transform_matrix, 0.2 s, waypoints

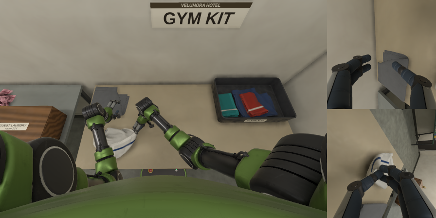R 359 172 160, -50 48 -72, -52 49 69, 0, tips 0 -5 145, 12 4 146, -12 0 146. L 498 302 223, 74 -20 -64, -63 12 -77, 46, tips 0 32 145, 12 -31 147, -12 -31 147. Base. Head 0 64. Camera 95 1 1028, 44 0 -90, 0 -100 0
right matrix: -0.688 -0.524 -0.502 0.359 -0.725 0.495 0.479 0.172 -0.002 0.693 -0.720 0.160; gripper: 0.000; thumb: 0.000 -0.005 0.145; index: 0.012 0.004 0.146; middle: -0.012 0.000 0.146
left matrix: -0.230 -0.630 0.742 0.498 -0.972 0.115 -0.204 0.302 0.043 -0.768 -0.639 0.223; gripper: 0.046; thumb: 0.000 0.032 0.145; index: 0.012 -0.031 0.147; middle: -0.012 -0.031 0.147
base: 0.000 0.000 0.000
head: -0.001 1.117

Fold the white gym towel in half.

right matrix: -0.728 -0.494 -0.475 0.359 -0.685 0.518 0.512 0.165 -0.007 0.698 -0.716 0.171; thumb: 0.000 0.026 0.124; index: 0.012 -0.020 0.132; middle: -0.012 -0.023 0.131
left matrix: -0.230 -0.630 0.742 0.498 -0.972 0.115 -0.203 0.303 0.043 -0.768 -0.639 0.223; index: 0.012 -0.032 0.147
